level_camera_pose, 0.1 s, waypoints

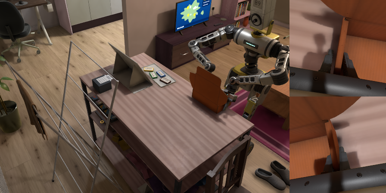R 394 1174 1496, -38 88 -28, -60 -1 80, 9. L 541 1176 1312, -32 89 -32, -57 9 82, 24. Base. Camera 2058, -1 63 78, 100 1 0
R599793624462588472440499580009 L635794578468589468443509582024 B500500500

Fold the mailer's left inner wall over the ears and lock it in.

R598794624463588472440500580006 L635795578468588466442510581021
